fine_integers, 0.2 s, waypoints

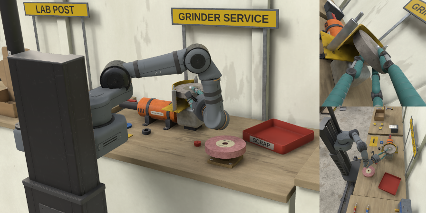R 614 -74 168, 71 71 0, 0 0 100, 38. Camera -927 -972 753, 77 54 -33, 55 -83 -6
61351,-7445,16769,7279,17651,17564,3758

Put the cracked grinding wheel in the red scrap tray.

61352,-7447,19069,7182,17381,17754,2867
